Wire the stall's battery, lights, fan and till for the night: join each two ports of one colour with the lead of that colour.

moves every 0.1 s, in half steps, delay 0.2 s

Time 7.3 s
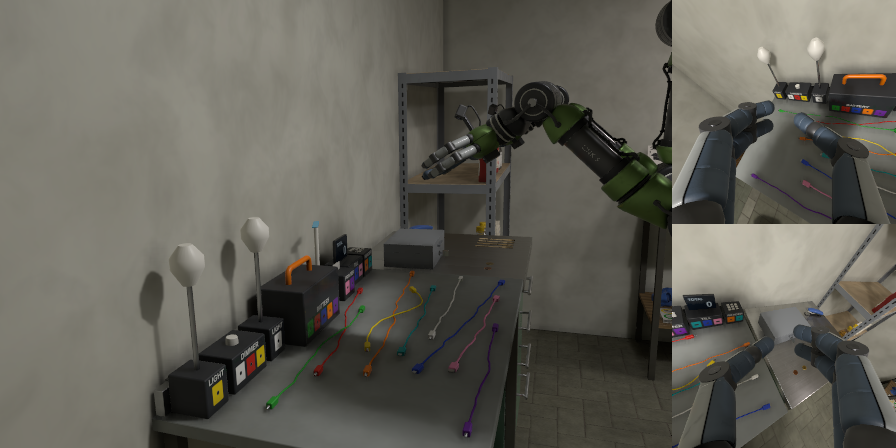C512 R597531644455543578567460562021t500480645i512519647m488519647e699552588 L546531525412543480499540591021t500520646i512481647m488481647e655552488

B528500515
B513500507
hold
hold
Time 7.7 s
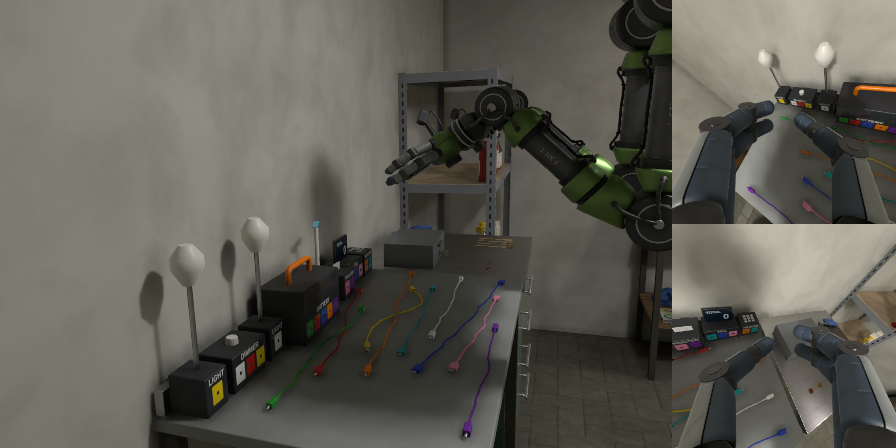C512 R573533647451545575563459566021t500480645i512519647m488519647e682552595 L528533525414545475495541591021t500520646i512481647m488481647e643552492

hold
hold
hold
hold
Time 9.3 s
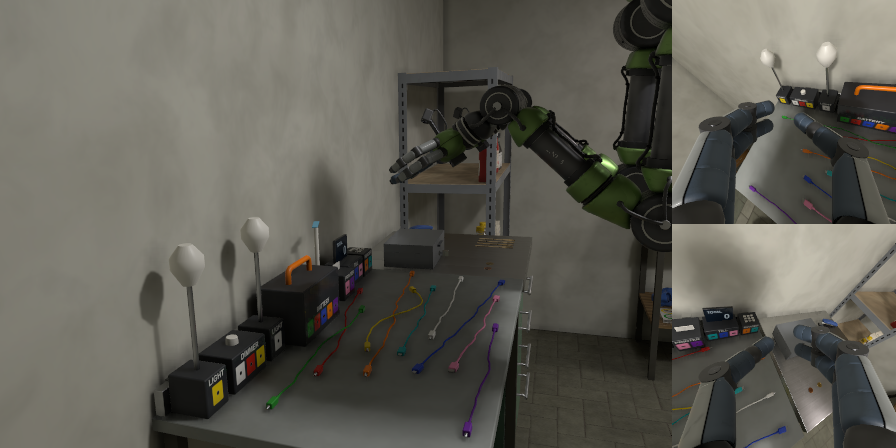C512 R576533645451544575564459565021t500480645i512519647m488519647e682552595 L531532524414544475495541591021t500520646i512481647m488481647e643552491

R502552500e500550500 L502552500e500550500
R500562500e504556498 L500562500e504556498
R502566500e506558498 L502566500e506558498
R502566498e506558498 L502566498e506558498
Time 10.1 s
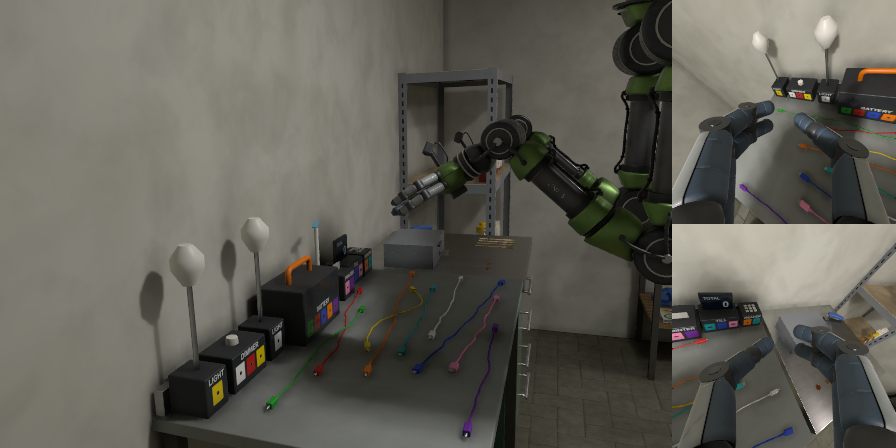C512 R577550645451544575564459565021t500480645i512519647m488519647e683566594 L532549524414544475495541591021t500520646i512481647m488481647e644566491

R500556500e498558500 L500556500e498558500
R502554500e498558500 L502554500e498558500
R502556498e500558500 L502558500e500558500
R504556498e498558500 L504556500e500558500
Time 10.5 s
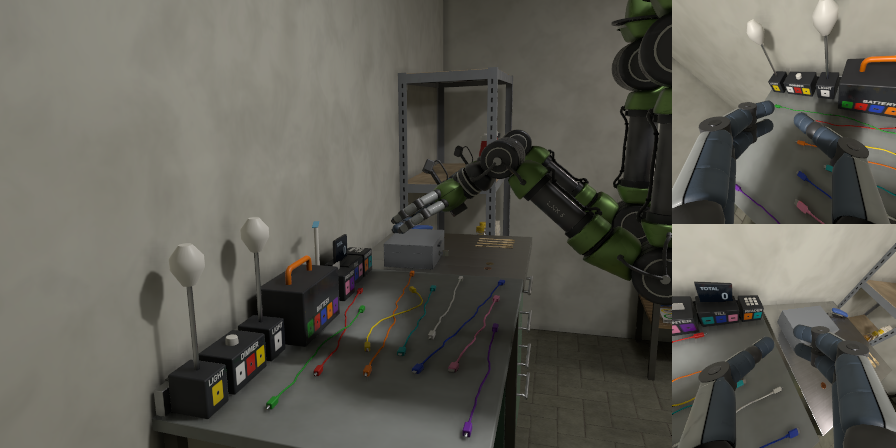C512 R576559645451544575564459565021t500480645i512519647m488519647e683575594 L531558524414544475495541591021t500520646i512481647m488481647e644575491

R502554498e498558500 L502554498e498558500
R502556500e498558500 L502556498e498558500
R502554500e498558500 L502554498e498558502
R502558500e500558500 L502558500e498558500
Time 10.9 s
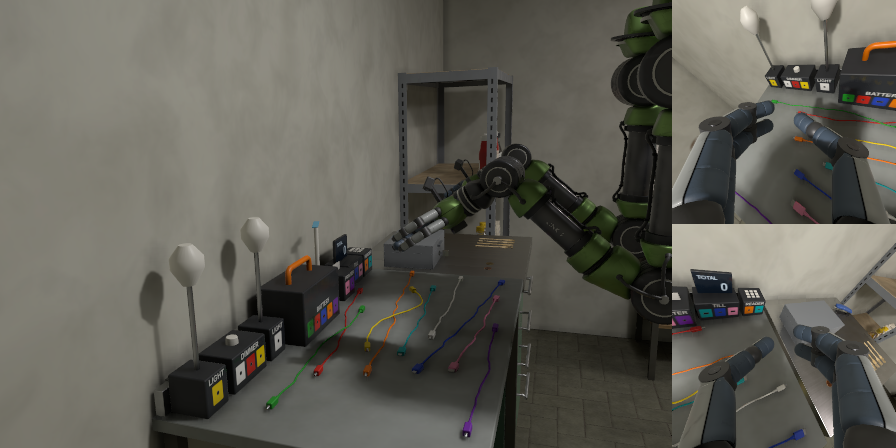C512 R577567645451544575564459565021t500480645i512519647m488519647e683584594 L532567524413544475495541591021t500520646i512481647m488481647e644584491

R502558500e500558500 L502558500e500558500
R502558500e500558500 L502558500e500558500
R502556500e500558500 L502556500e500558500
R502554498e498558500 L502554500e498558500
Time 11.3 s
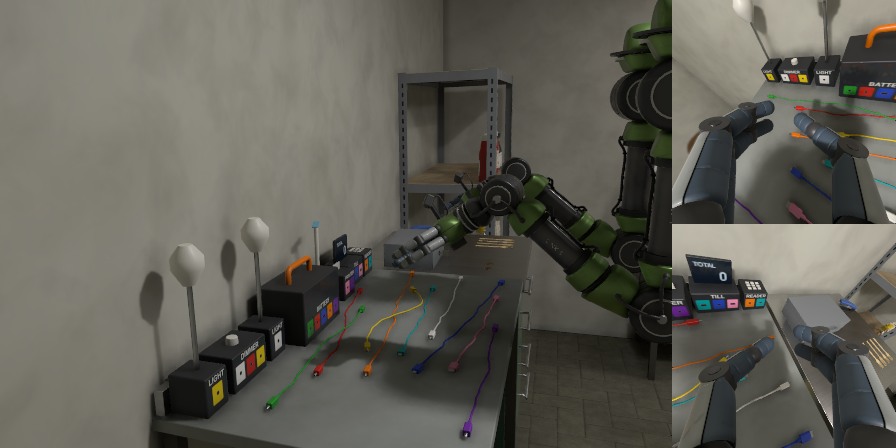C512 R577577645451544575564459565021t500480645i512519647m488519647e683593594 L531576524414544475495541591021t500520646i512481647m488481647e644593491

R502554498e498558500 L502554500e498558500
R502554498e498558500 L502554500e498558500
R502556500e498558500 L502556498e498558500
R502556500e498558500 L502556498e498558500
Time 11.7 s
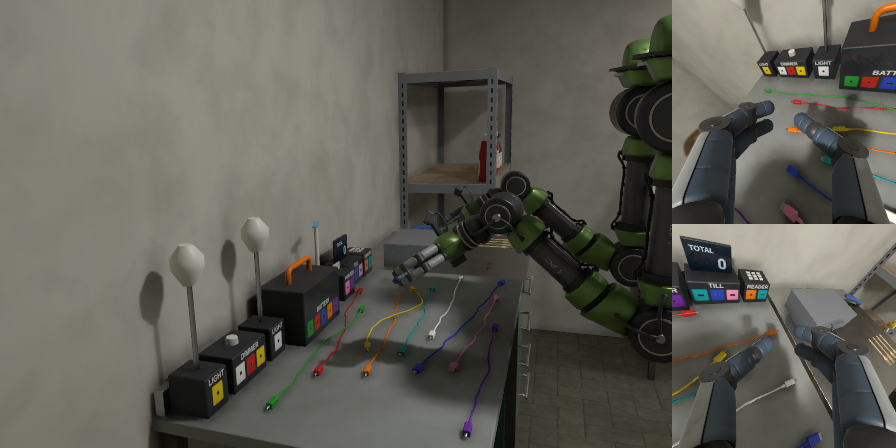C512 R577585645451544575564459565021t500480645i512519647m488519647e683602594 L531585524414544475495541591021t500520646i512481647m488481647e644602491

R502554500e498558500 L502554498e498558502
R502548500e494558502 L502548500e494558502
R502540500e490554503 L502540500e490554505
R502528500e492540502 L502528500e492540504
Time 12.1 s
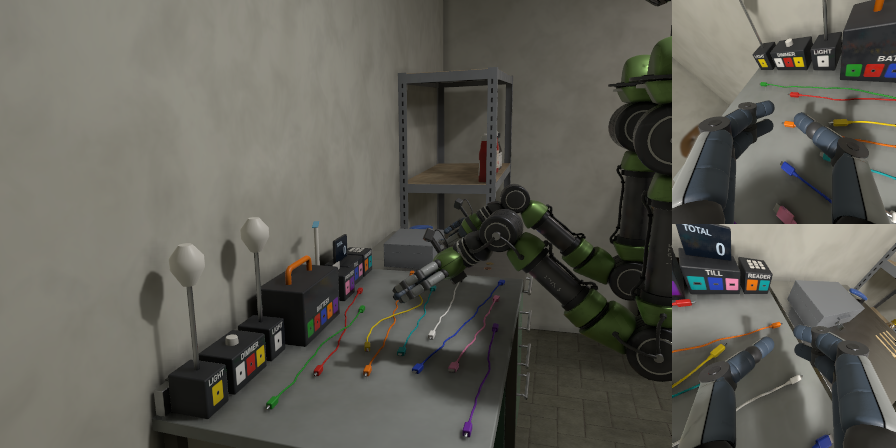C512 R577594645451544575564459565021t500480645i512519647m488519647e683611594 L532594524414544475495541591021t500520646i512481647m488481647e644611491

R502516500e496524502 L502516500e496524502
hold
hold
hold
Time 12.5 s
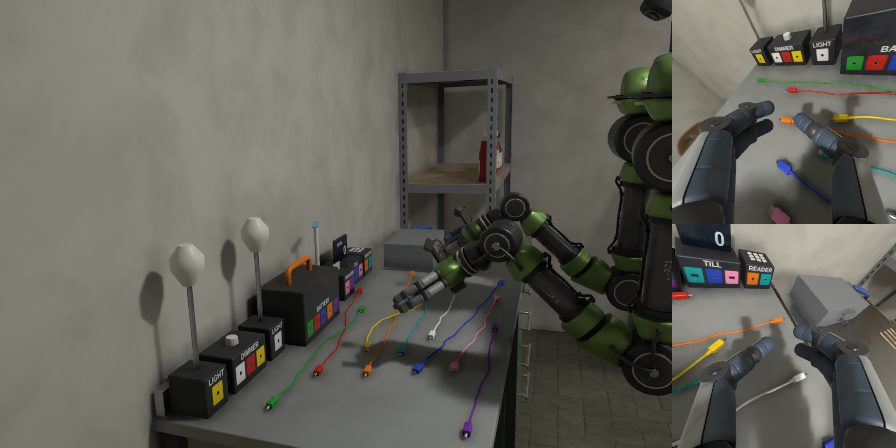C512 R576598645451544575564459565021t500480645i512519647m488519647e682618595 L531598524413544476495541591021t500520646i512481647m488481647e643618492

R473504479500510500500t500499500i500501500m500501500 L485502491500490500500i500501500m500501500
R442506459498520500500 L465502480502478500500
R409508437498528502500 L434506463502466500500
R390512422498530502500 L411508453504460500500
R381516414498528504500 L397514443502458500500
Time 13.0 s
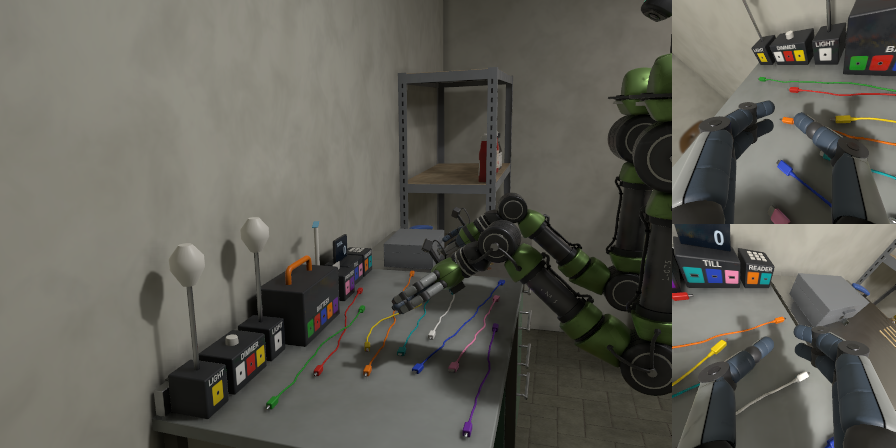C512 R574599643454544577566459563023t500480645i512519647m488519647e679618595 L530598523415544472491541591021t500520646i512482647m488482647e642618492

R379518412498526504500 L391516438502460502500
R379522412498524502500 L390520436502462502500
R379524412498522502500 L388522436502464502500
R379528414498522502500 L388524436502464502500
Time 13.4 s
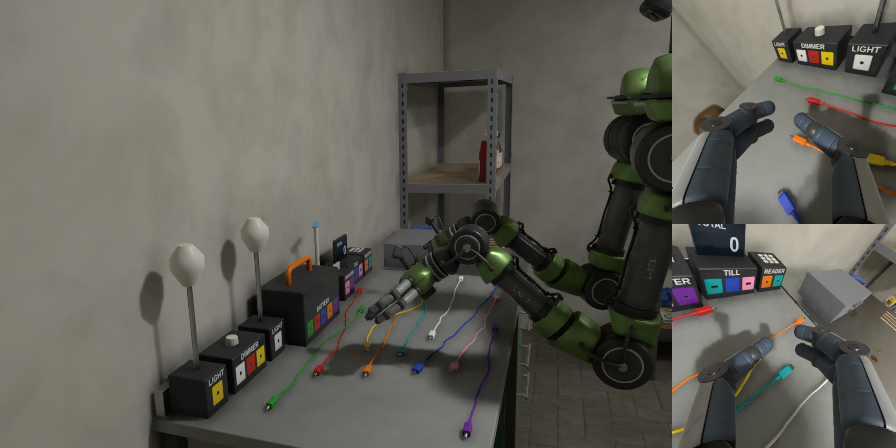C512 R556602631466545583576461552023t500479645i512520647m488520647e662616594 L515601514423545455472539588021t500520646i512482647m488482647e630617497

R381530416498522502500 L386528436502466500500
R388532422498522502500 L388530436502466500500
R396534425498520502500 L389532438502466500500
R406534433498520502500 L393534440502464502500
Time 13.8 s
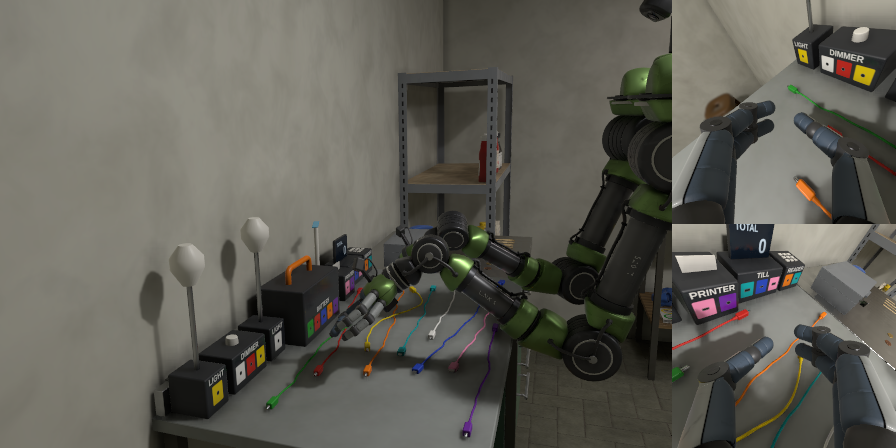C512 R538606618477545586582462542023t500479645i512520647m488520647e643609589 L498605504433545441455538581021t500520646i512482647m488482647e616614500

R415534440498518502500 L397538441504464502500
R425534448498518502500 L407540449504464502500
R436534455498516502500 L417538454502466502500
R450530465498516502500 L434536465502470502500
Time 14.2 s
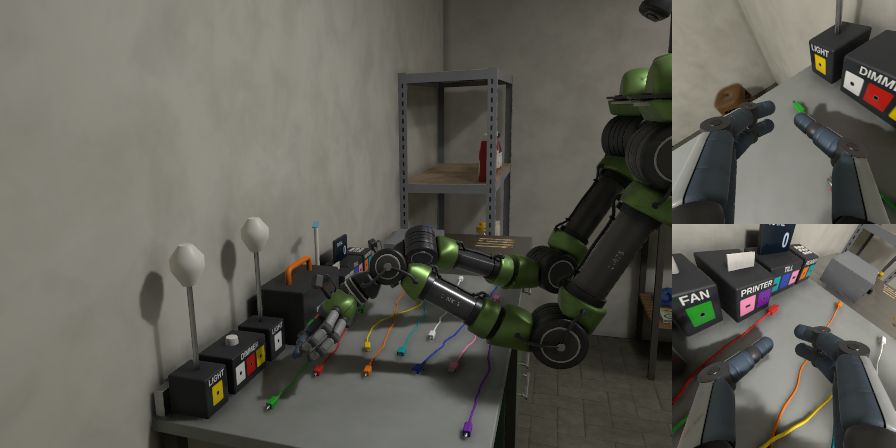C512 R522611607487545588587463532023t500479645i512520647m488520647e627599582 L481610494445546430440537571021t500520646i512482647m488482647e601607501

R465526474498512502500 L453530474502474502500
R479516485498508502500 L473520485502482500500
L488508493
hold
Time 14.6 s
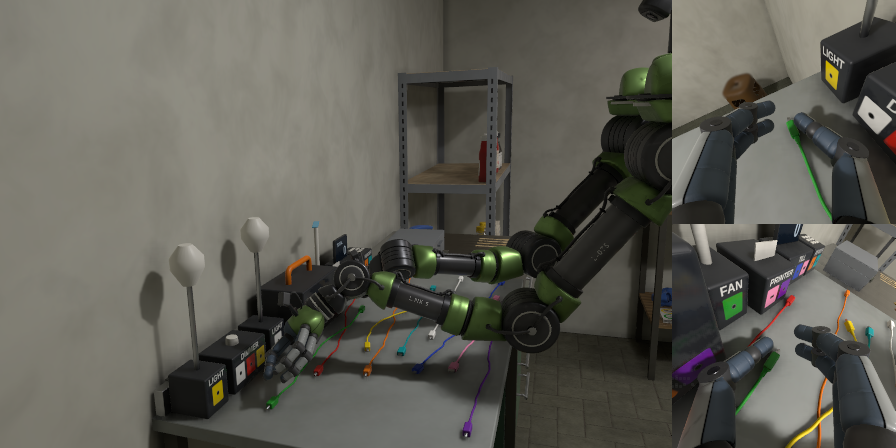C512 R513617600495546589590463524023t500479645i512520647m488520647e616588577 L469616487458546422429536560021t500520646i512482647m488482647e589600503

hold
hold
hold
hold
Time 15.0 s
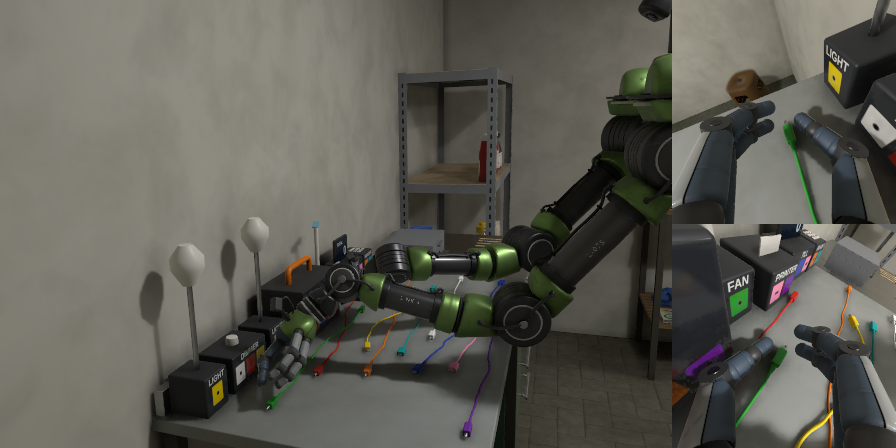C512 R511618599496546589590464523023t500479645i512520647m488520647e614585576 L467618486462547420426536557021t500520646i512482647m488482647e586597503

R504498502
L502498504
R506498504
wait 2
R504498502
hold
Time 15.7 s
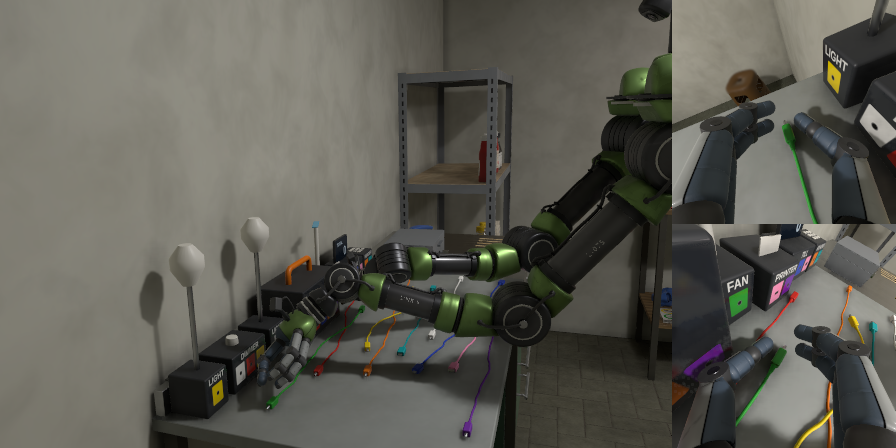C512 R511618600496546589590464523023t500479645i512520647m488520647e614586576 L467618486461547421426536557021t500520646i512482647m488482647e586597503

hold
R504518504 L506516500
R504538506498500500500 L508536500
R504550506 L508548500
R504546504 L506544500
R504538502 L504536500500500502500
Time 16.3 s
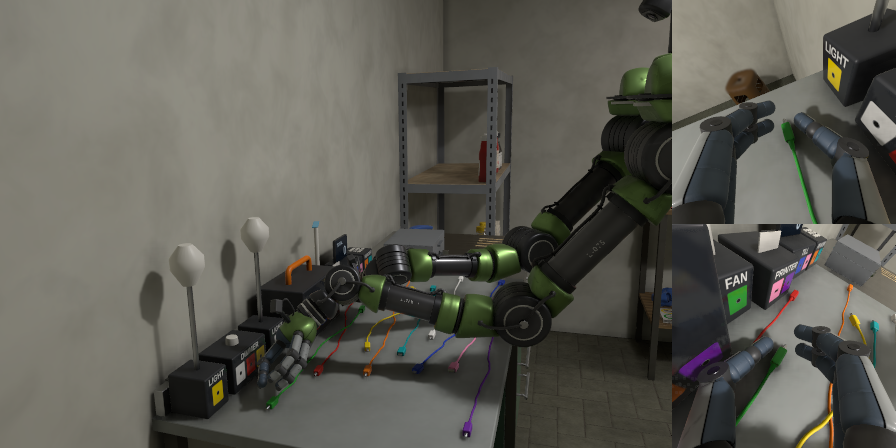C512 R512620600496546588590464523023t500479645i512520647m488520647e614586576 L467620486461547421426536557021t500520646i512482647m488482647e586598503

R504528502 L504528500
hold
hold
Rt500498501
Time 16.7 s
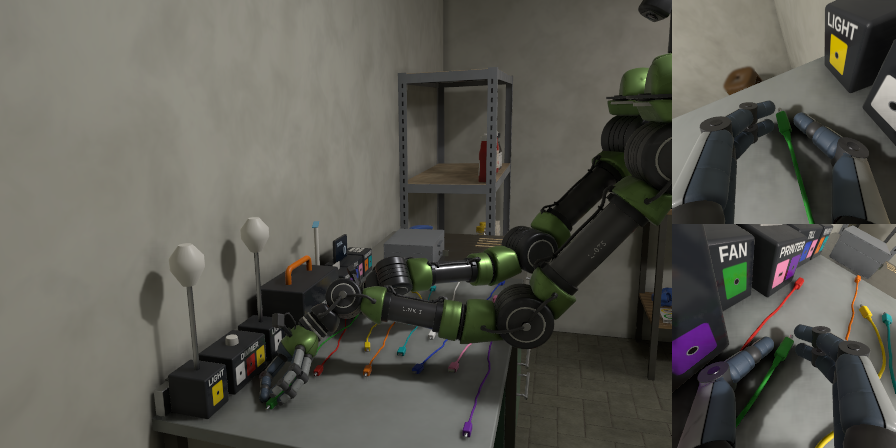C512 R512626600496547588591464523022t500480645i512520647m488520647e614586577 L468626486461546420426535557020t500519645i512482647m488482647e587598503

hold
Rt500497501
hold
Rt500501501i500495500m500495500 Lt500497501i500504500m500504500
R506508502t500503501 L504504500t500496501i500505500m500505500
R506506502i500495500m500495500 L504502500i500505500m500505500
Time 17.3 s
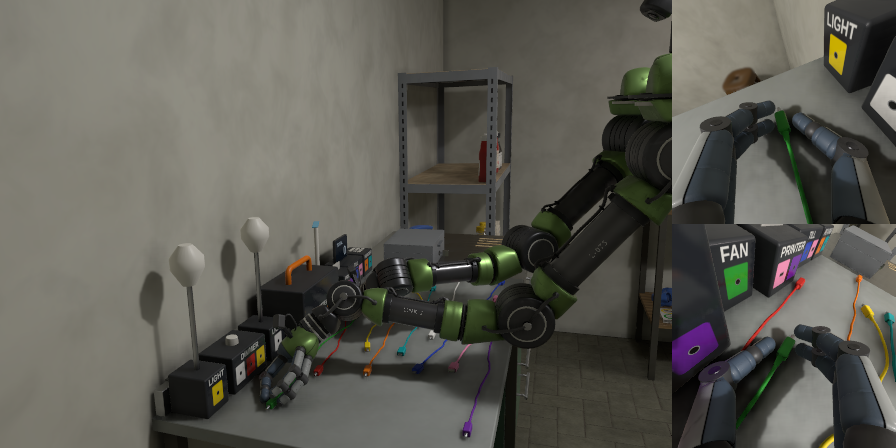C512 R511626600495546588591465523021t500481645i512520647m488520647e614585576 L468626486460546420426535557019t500518645i512482647m488482647e587598503

R506504502t500503501i500494500m500494500 Lt500495500i500505500m500505500
R506504500t500503501i500495500m500494500 L504502502t500495500i500505500m500506500
R504504498t500501501i500494500m500497500 L506500502t500499500i500505500m500501500
R504502496t500498500i500494500m500500499 L506498504t500501500i500506500
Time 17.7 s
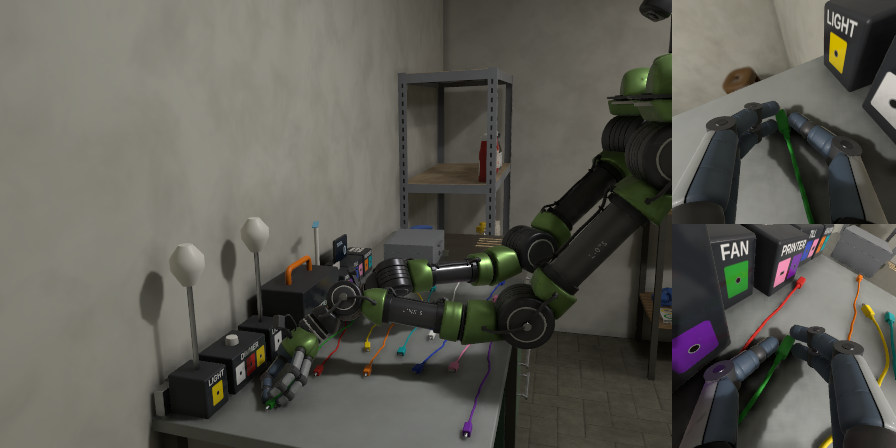C512 R511627600495547588591465523012t500486645i512514647m488515647e614586576 L468627486461546421426535557009t500513646i512487647m488487647e587598503

R504500496i500494500 Li500506500
R504496494t500501500i500499500m500496499 L504494504t500491496i500505497m500509496
R505490490500496500500t500516493i500490494m500485494 L504486508500504500500t500476488i500515491m500521491
R507480486500492500500t500529484i500480488m500474488 L507478512500510500500t500466477i500523484m500531483
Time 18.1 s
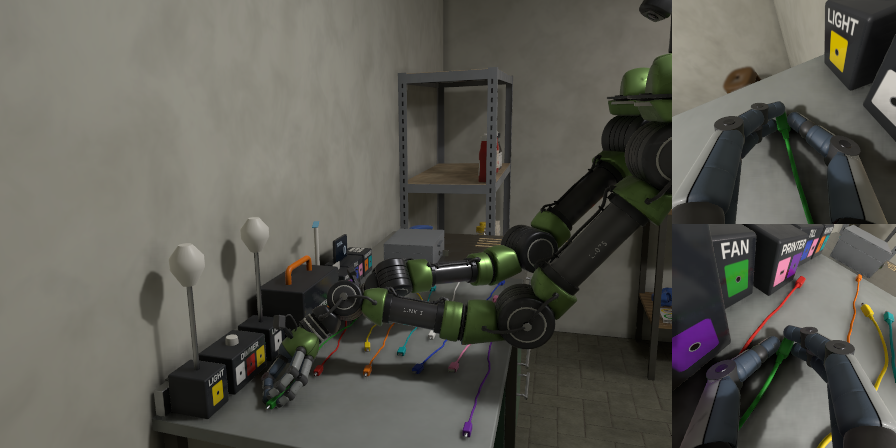C512 R511627600496547588591464523007t500487645i512507647m488514647e613585576 L468627486461546420426535557005t500512646i512493647m488486648e588599503

R513464479500484500500t500532479i500477485m500471484 L511462513500518500500t500473483i500517490m500529485
R519450475500476500500t500522487i500487492m500473486 L515448517500524500500t500481490i500509495m500527487
R522438469500470500500t500513494i500493497m500475489 L517436519498530500500t500488495i500504498m500523489
R522434469500466500500t500508497i500497499m500478490 L517432523498532500500t500490496i500503499m500522490
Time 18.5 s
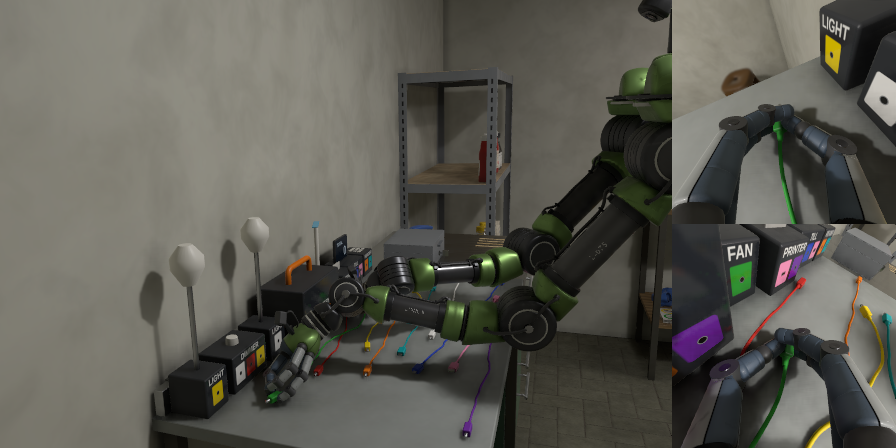C512 R512625598493547588590464526000t500494642i512498642m488514648e616588576 L468625488458547422428536560000t500505642i512502641m488485648e589600503

R517448475500474500500 L513448519498526500500t500489495
Rt500510495m500479490
hold
R504494500
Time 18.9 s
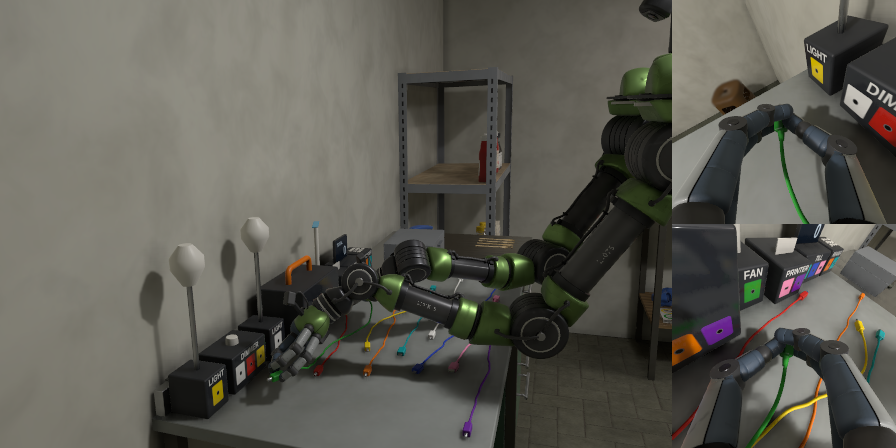C512 R514615593479547586584464541000t500493643i512499642m488514648e624595577 L470615491446546429439536570000t500507643i512501643m488486648e594603501

hold
hold
hold
hold
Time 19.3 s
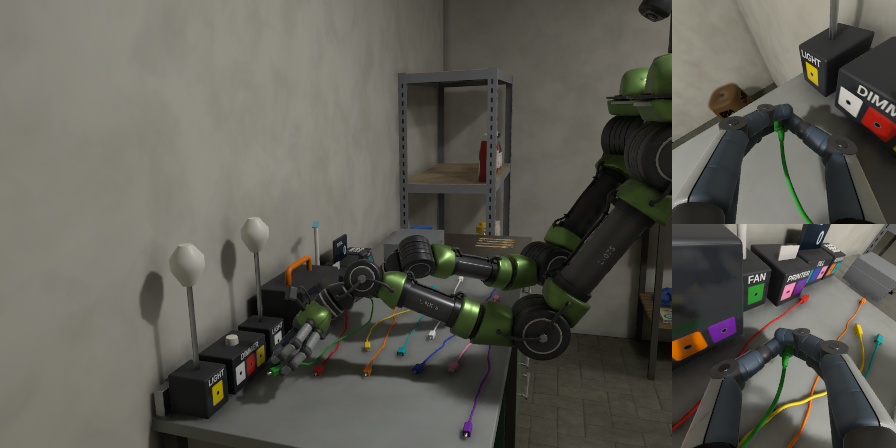C512 R515614592476547585583464543000t500493643i512499642m488514648e625596577 L470614491444546431441536572000t500507643i512501643m488486648e594603501

hold
R500494504502492500500 L509492512498512500500
R500490508504482498500 L517488525496524498500
R501486512504472496500t500511496m500478490 L530484544494536498500
R501484516506468494500 L539482560492544498500m500523489
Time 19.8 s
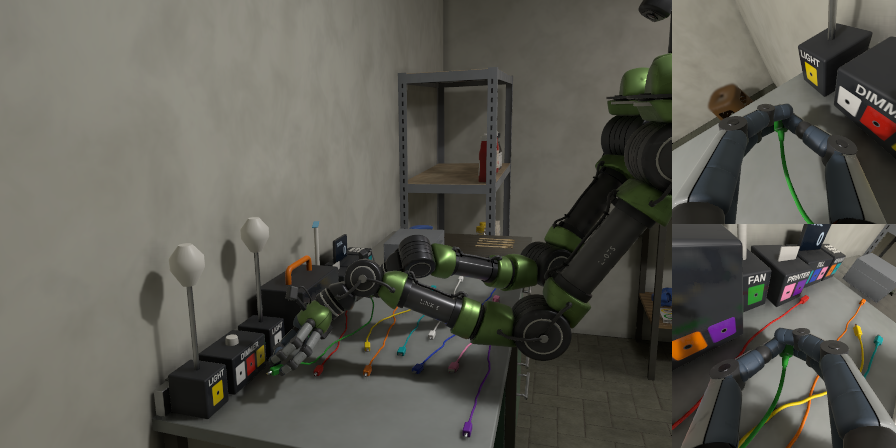C512 R515614592475546585582464544000t500493643i512499642m488514648e625596577 L471614492443546432443537573000t500507643i512501643m488486648e595604501

R499486520506464494500 L548486576492548496500
R499490522506462492500 L551488585490548497500
R497494524506462492500 L555494595490550497500
R497498526508462492500 L559498601490550497500
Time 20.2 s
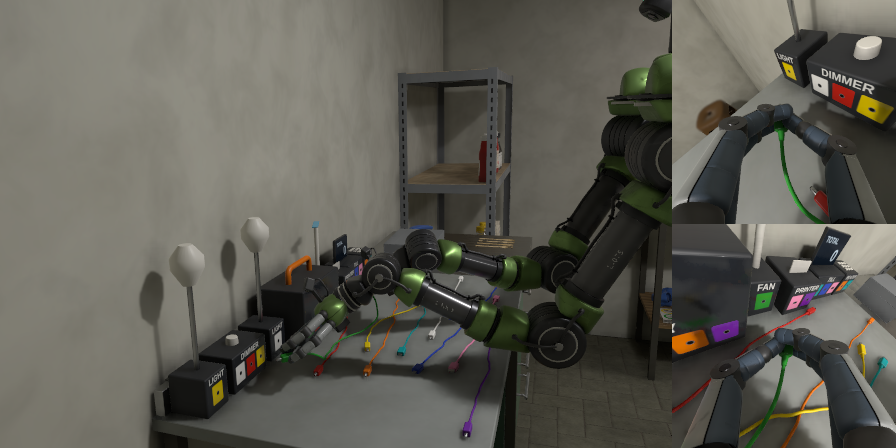C512 R514612594462545581572460556000t500492644i512499642m488514648e629600580 L476612502429545445461540583000t500507643i512501643m488486648e601607500

R495502528508462494500 L562502605490550497500
R496506530508462494500 L562504607490550497500t500489496
R494508530506460494500 L558506609492550496500
R490512531506460492500 L556510609492550496500
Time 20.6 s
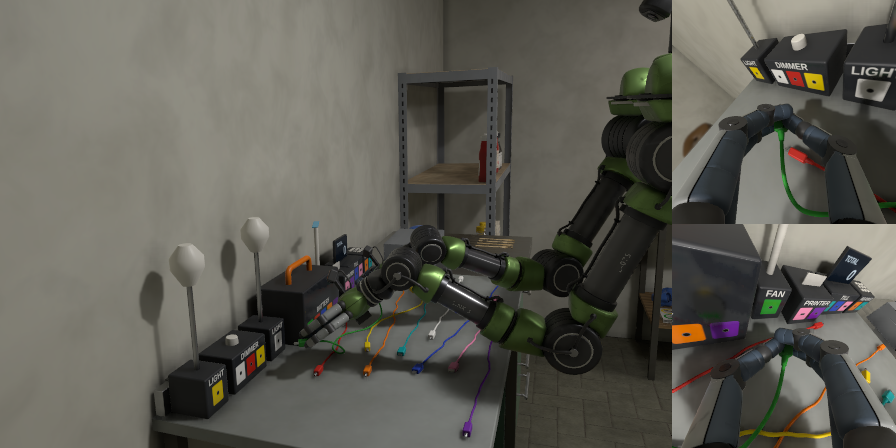C512 R513612598448544573558454568000t500492644i512499643m488514648e633603584 L484612517418543463485546588000t500507643i512501643m488486648e609611501

R486514531506460492500i500495498m500477489 L548512606492550496500t500488495
R484516531506462492500 L543516600490550497500
R482518531506464494500 L533518590490550497500
R479518527506464494500 L524518583492548496500
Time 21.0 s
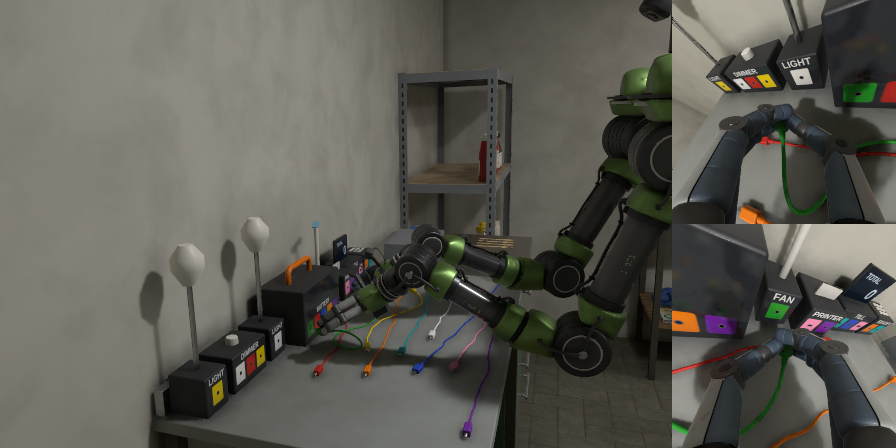C512 R510614602436545563540450577000t500492644i512499643m488514648e636605589 L492613535412544484509550586000t500507644i512501643m488486648e614613502

R479518523506468494500 L516518567492544496500
R481514519504472496500 L507514554494538498500
R487508513502482496500 L504510534496526498500
hold
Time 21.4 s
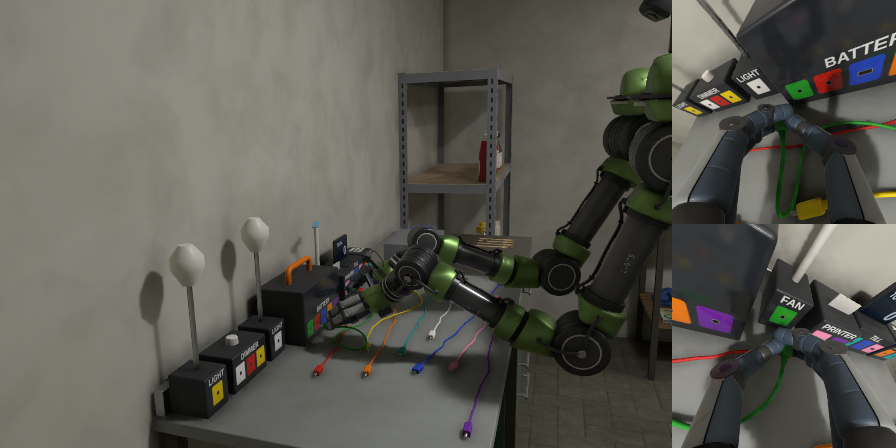C512 R507617606427545551523446581000t500492644i512498643m488513647e635605593 L495616548411545504531554578000t500507644i512501643m488486648e615613502

R498500504 L502500506
hold
hold
hold
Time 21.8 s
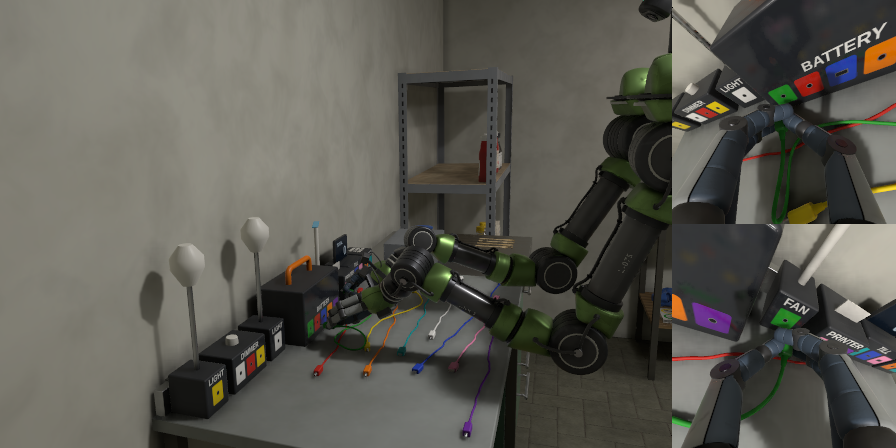C512 R505618607425546547518445582000t500492644i512498643m488513647e634605595 L495617551412546511538555575000t500507644i512501643m488486648e614612503

R494506502500496500500 L492508502500502500500
R486512503502494500500 L484514505t500489495m500523488
R480514505 L478516507
R478510507 L478512509500502502500
R480504507 L482506509
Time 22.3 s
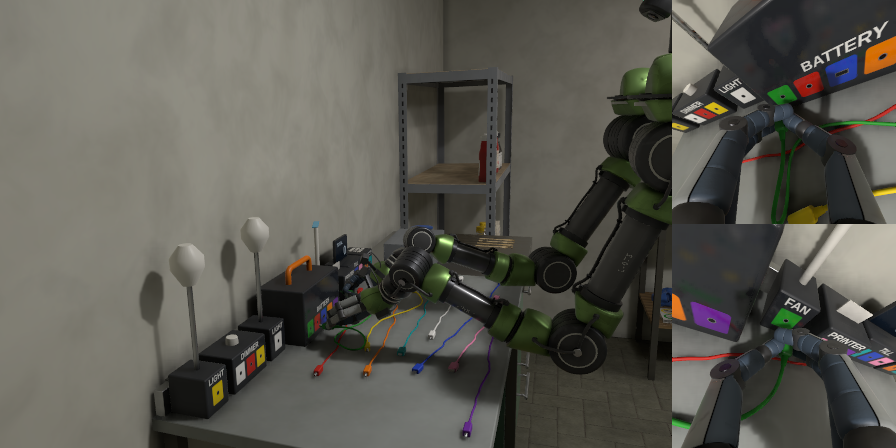C512 R504619608424546546517445582000t500492644i512498643m488513647e634604595 L494618551412546512538555574000t500507644i512501643m488486647e613612503

R484500507i500495497m500476488 L486502507
R488500505 L488500505
R490498505 L490498505
R490500505 L490498505
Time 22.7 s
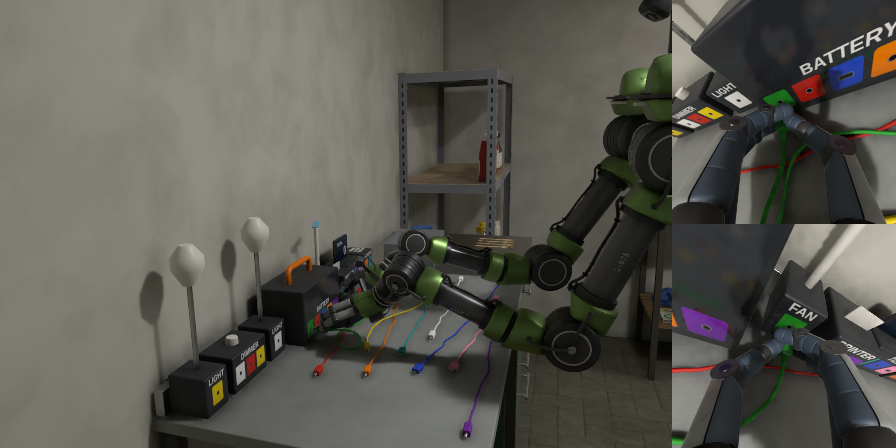C512 R501620609424546545515445582000t500492644i512498643m488513647e631603596 L491620553412545512539555574000t500508644i512501643m488487647e611611504

R490500507 L488500507
R486500507 L486500507
R484502509t500513494i500494496m500475487 L482500509t500484492i500507496m500525487
R480502509t500517492i500491495m500472485 L478502509t500480489i500510494m500528485
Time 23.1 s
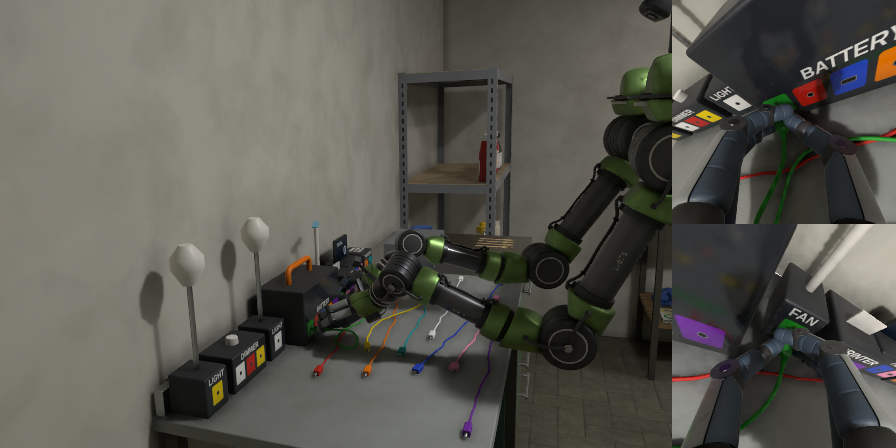C512 R499620609424546545516445582000t500492644i512498643m488513647e629602596 L489620553412546512539555574000t500508645i512501643m488487647e609611504

R477502511t500520489i500488493m500470483 L476504509t500477487i500512493m500531483
R473502511t500524487i500486492m500467481 L475504511t500474484i500514491m500533480
R471504512t500526484i500484490m500465478 L473504511t500472482i500516490m500536478
Rt500532476i500482488m500466481 L477502511t500468476i500516489m500534482
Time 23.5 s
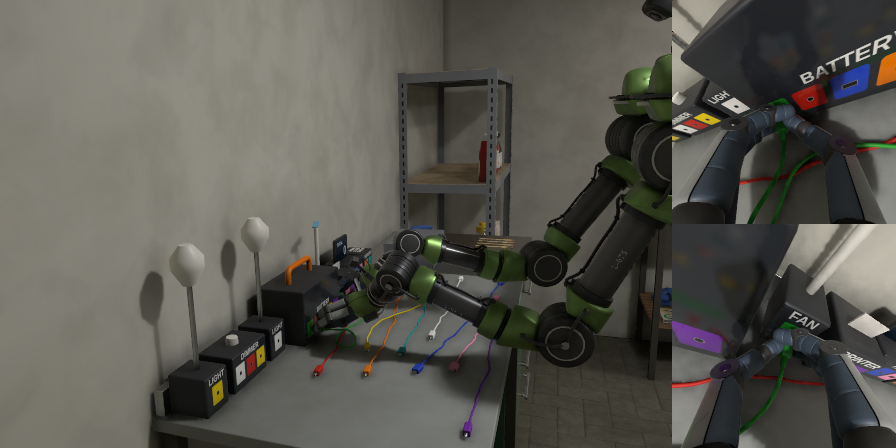C512 R498620610424546545515445582000t500492644i512497642m488513647e628600596 L488620554412546512539555574000t500507644i512503642m488487647e607610505

R476504509 Lm500534482
Rt500531478
Rt500529480i500484489
Lt500471479
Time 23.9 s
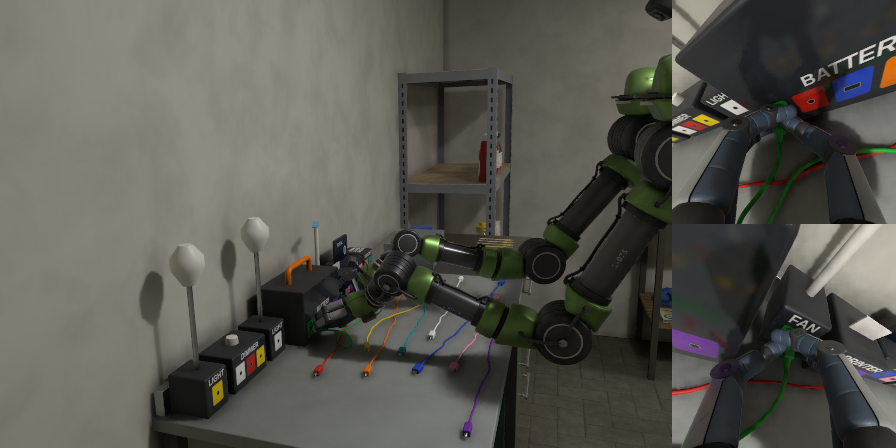C512 R496621610424546546516445582000t500495641i512495641m488515647e626599596 L487621554412546512539555574000t500504642i512504641m488485647e606609506

hold
R482500509t500522486i500488492m500472487 Lt500478486i500511493m500528487
R490500507t500508496i500496498m500490497 L490498503t500492496i500504498m500510497
R500498504t500499500i500501500m500501500 L498498498t500501500i500499500m500499500
R502498504t500498500i500502500m500502500 L500498496t500502500i500498500m500498500
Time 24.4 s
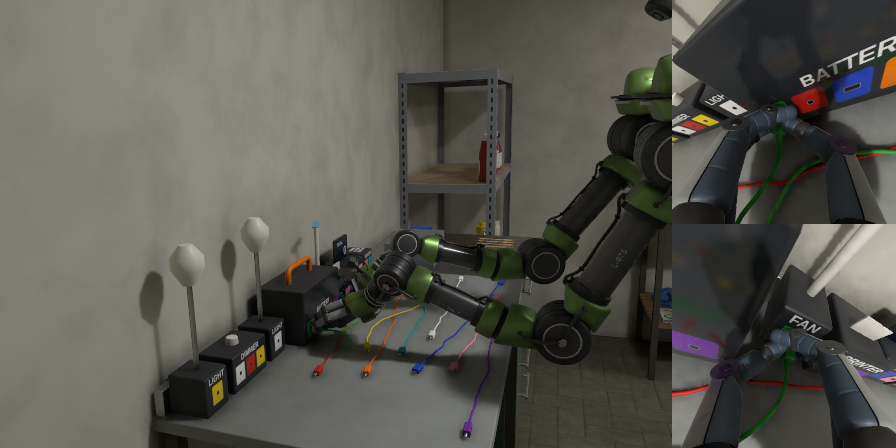C512 R496621610424546546516445582000t500495641i512495641m488515647e626599596 L487621555412546512538555574000t500504641i512504641m488485647e606609506

Rt500499500i500502500m500502500 L500498496t500501500i500498500m500498500
R504496504 L502496496
R504494506t500501500m500501500 Lm500499500
R506494506t500501499i500503501 L500494494i500497501
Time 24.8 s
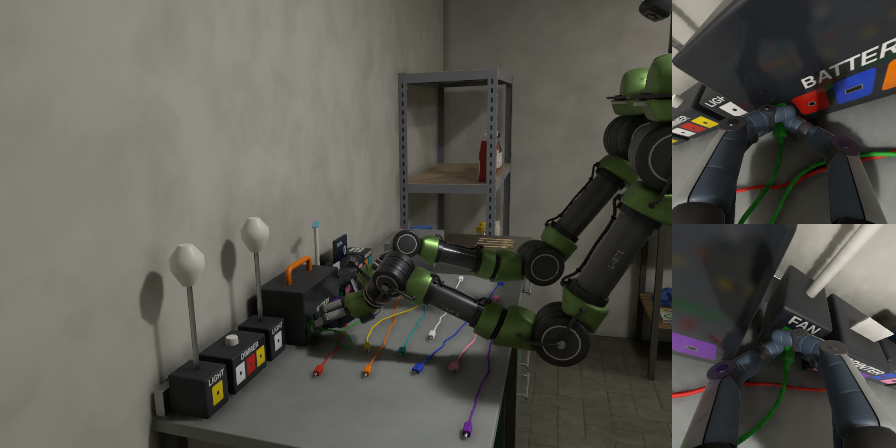C512 R496621610424546545515445582000t500492642i512496640m488518647e627600597 L486621555412545512539555574000t500508642i512503640m488482647e606609505

R508494504t500499500i500508502m500499499 Lt500503501i500489503m500502499
R512490501t500495502i500514504m500497500 L502496494t500506502i500486505m500503499
R522484497t500494503i500515505m500497500 L506494494t500506502i500486505
R541470488i500512504 L510492493t500505502i500487505m500502500
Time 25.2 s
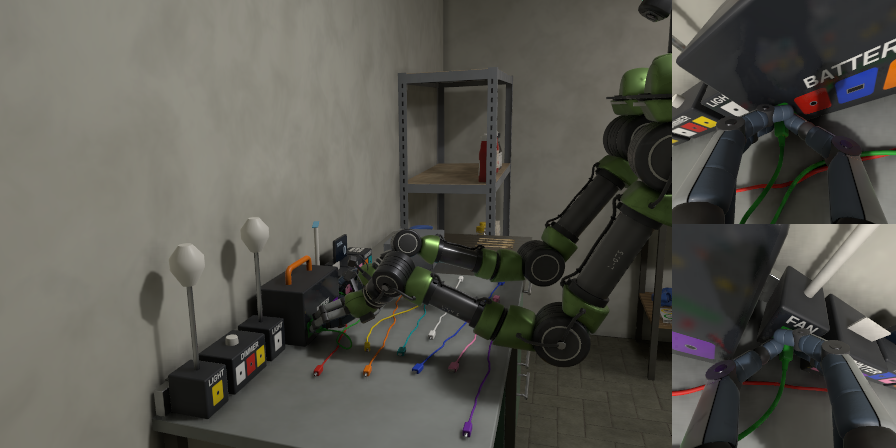C512 R497620611423546545515445582001t500490642i512500641m488518647e627600597 L486621554412545513539555574002t500510643i512500640m488482647e606609505

R561456479 L518484493t500502501i500489504
R575444472 L537468486i500491504
R581440472500502500500t500494501i500506501m500504500 L559454479t500499500i500496502
R577450488496510502500 L577442472i500500501
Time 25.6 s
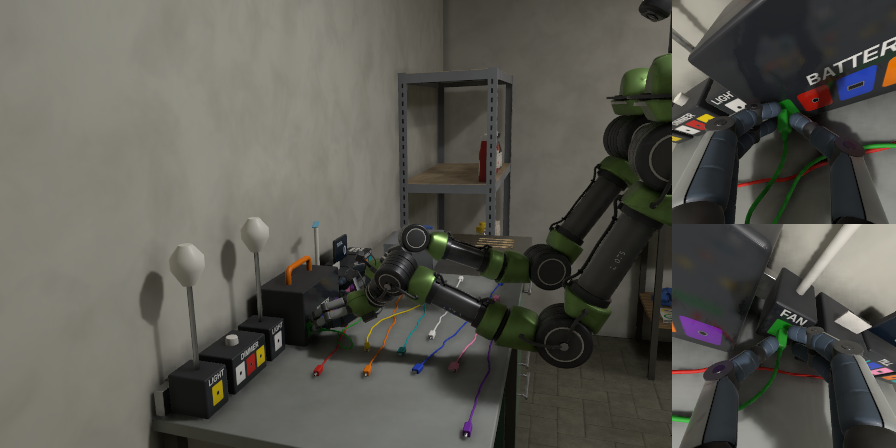C512 R503616609423546545515445582012t500485645i512513646m488515647e631603596 L488619553412545512539555574012t500515645i512487645m488485647e607610504

R571464512494522504500i500505501 L581438470500498500500t500505501i500497500m500496500
R574480540490532509500 L563452477500488500500
R583492562491538511500 L539470488502476502500
R596500575491538511500 L520484497504464502500
